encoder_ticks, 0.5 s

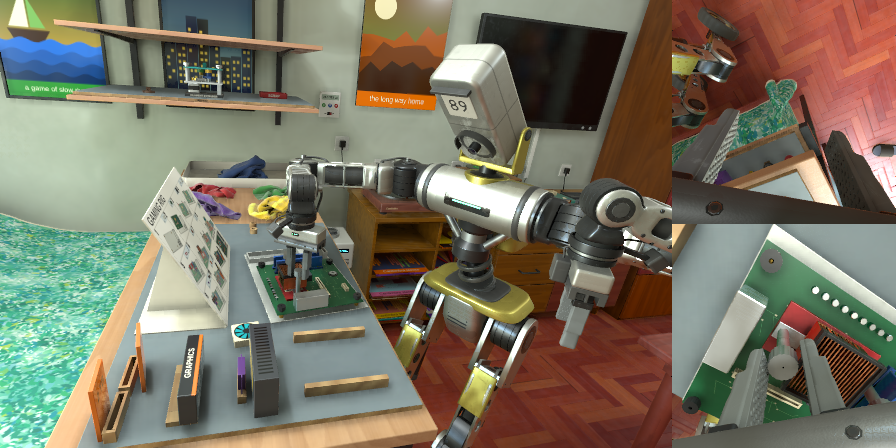R joints 83 54 -78 109 -92 98 -149, 422 -229 108, 0 0 -100, 41 -91 0, 27. L joints 114 80 -87 131 -69 107 -13, 290 300 208, 0 0 -100, 92 38 0, 71. Torso joints 403. Base. Camera 937 411 558, -65 -66 -36, -73 68 8
2997,2659,1163,3290,1006,3160,352,27,3341,2957,1061,3539,1263,3264,1899,71,403,0,0,2048

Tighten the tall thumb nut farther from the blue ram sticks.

2995,2659,1164,3291,1005,3159,275,0,3341,2956,1061,3539,1263,3264,1899,71,403,0,0,2048
